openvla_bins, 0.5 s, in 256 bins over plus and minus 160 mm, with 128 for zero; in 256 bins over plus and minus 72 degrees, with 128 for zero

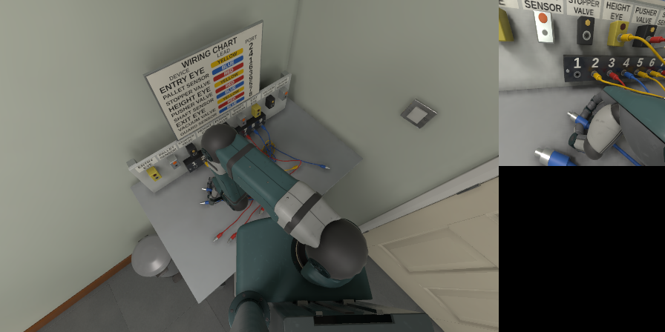R -195 115 1010, -63 40 67, -11 -90 42, 4, tips 19 32 105, 18 59 107, 6 44 72. Camera 941, 0 -47 -88

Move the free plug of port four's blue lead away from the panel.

131 132 107 129 129 123 0 128 127 129 128 128 129 128 128 124
